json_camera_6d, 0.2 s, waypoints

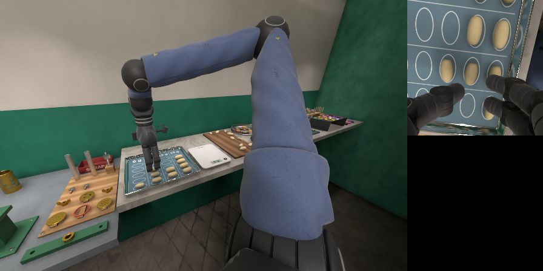R -221 121 576, 0 93 38, 51 33 -79, 25, tips 0 -25 177, 15 23 178, -15 22 178. Base. Head -56 22. Camera 406, 0 -92 -38
{"arm": {"position": [-0.221, 0.121, 0.576], "rotation": [0.859, -0.191, 0.476, 0.512, 0.328, -0.794], "gripper": 0.025, "thumb": [0.000, -0.025, 0.177], "index": [0.015, 0.023, 0.178], "middle": [-0.015, 0.022, 0.178]}, "base": [0.000, 0.000, 0.000], "head": [-0.980, 0.388]}

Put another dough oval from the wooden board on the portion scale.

{"arm": {"position": [-0.192, 0.097, 0.615], "rotation": [0.836, -0.215, 0.505, 0.549, 0.320, -0.772], "gripper": 0.025, "thumb": [0.000, -0.025, 0.177], "index": [0.015, 0.023, 0.178], "middle": [-0.015, 0.023, 0.178]}, "base": [0.000, 0.000, 0.000], "head": [-0.979, 0.388]}
